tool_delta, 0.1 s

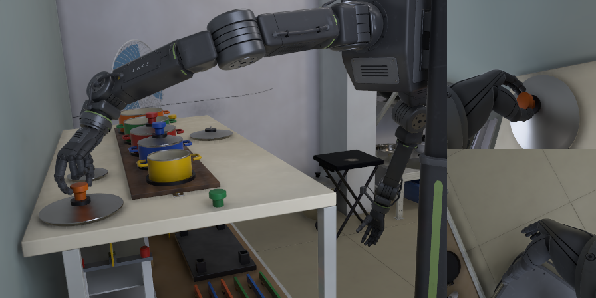R 466 736 1538, -70 64 -34, 40 73 55, 81, tips 13 -10 103, 18 89 104, 3 90 105, -11 90 102, -24 88 86. L -312 271 871, 0 100 0, 59 0 81, 37, tips 13 -15 104, 20 -64 105, 6 -64 105, -8 -34 55, -18 -33 50. Base. Camera 1177, -1 24 97, 100 6 0

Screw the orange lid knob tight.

R500500500500500500500i500500500r500500500 L500501499500499476492t500496500i500505500m500505500r500500501l500500500 B500500500
